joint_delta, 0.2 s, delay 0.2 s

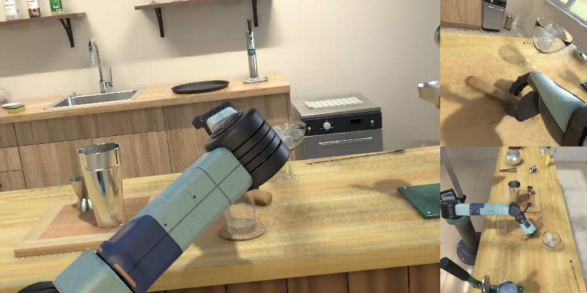R joints -31 61 73 71 -80 55 64, 293 670 22, -21 15 -97, 71 70 -4, 31, tips 15 24 125, 23 70 125, 6 71 125, -10 41 57, -22 42 51. Camera 288 -679 469, -3 97 -24, 99 0 -11

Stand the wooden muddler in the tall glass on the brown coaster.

R305496403363428661465511t500494500i500505501m500505500r500499506l501498507
